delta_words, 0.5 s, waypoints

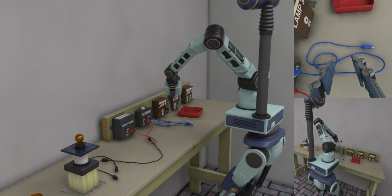R 148 575 1929, 7 89 45, 99 0 -17, 41. Base. Camera 704, -1 26 97, 100 3 0

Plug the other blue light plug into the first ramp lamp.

R right 56 down 9 away 7 tipaway 1 cw 34 tipright 1 B500500500
